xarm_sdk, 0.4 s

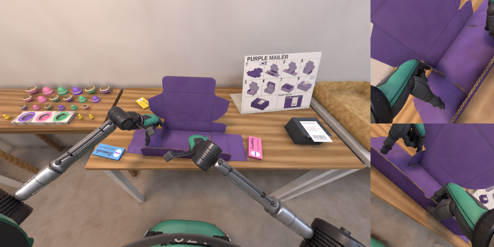R 401 -12 43, 4 0 -100, 99 14 4, 0, tips 15 38 123, 20 51 124, 4 49 124, -12 46 121, -28 49 109. L 492 165 48, 1 0 -100, -90 44 -1, 71, tips 15 12 123, 14 -104 124, 6 -43 74, -10 -40 66, -21 -39 60. Base. Head 3 43. Camera 120 4 549, 66 4 -75, 5 -100 -1
right.set_servo_cartesian([400.9, -12.1, 42.8, 177.9, 0.1, 97.8])
right.set_gripper_position(0)
right.move_thumb(15.4, 38.0, 123.2)
right.move_index(20.1, 50.5, 124.3)
right.move_middle(4.1, 48.6, 123.7)
right.move_ring(-12.1, 46.5, 121.0)
right.move_little(-28.0, 48.6, 109.4)
left.set_servo_cartesian([491.7, 164.9, 47.9, -179.6, 0.1, -116.2])
left.set_gripper_position(629)
left.move_thumb(15.1, 12.3, 123.0)
left.move_index(14.0, -104.2, 124.1)
left.move_middle(6.2, -43.1, 74.1)
left.move_ring(-10.1, -39.8, 66.0)
left.move_little(-21.3, -38.5, 60.3)
base.move(0.0, 0.0, 0.0)
head.move(3.1, 43.4)

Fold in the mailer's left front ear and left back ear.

right.set_servo_cartesian([401.0, -12.6, 38.5, 178.1, 0.3, 97.7])
right.move_thumb(17.7, 68.1, 108.2)
right.move_index(18.8, 33.1, 115.3)
right.move_middle(4.9, 39.9, 118.8)
right.move_ring(-11.5, 43.7, 119.6)
left.set_servo_cartesian([442.7, 207.1, 47.4, -180.0, 0.0, -105.2])
left.set_gripper_position(624)
left.move_thumb(15.1, 12.0, 123.1)
left.move_index(16.8, -104.9, 123.7)
left.move_middle(6.4, -43.0, 74.5)
left.move_ring(-9.8, -40.0, 66.4)
left.move_little(-21.8, -38.7, 60.7)
